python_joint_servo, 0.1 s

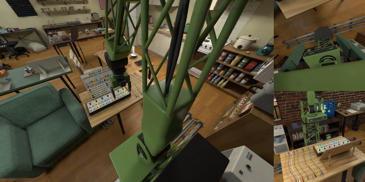R joints 3 0 147 0 32 0, 396 -18 1232, 0 0 -100, -6 -100 0, 104. Torso joints 767. Base. Head -36 47. Camera 4 147 1688, 55 -41 -73, -59 -81 0
arm.servo_j([0.053, 0.006, 2.570, 0.000, 0.566, 0.003])
arm.gripper.move(0.104)
torso.move(0.767)
base.move(0.000, 0.000, 0.000)
head.move(-0.634, 0.816)

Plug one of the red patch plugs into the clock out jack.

arm.servo_j([0.053, -0.002, 2.564, 0.001, 0.579, 0.003])
torso.move(0.743)
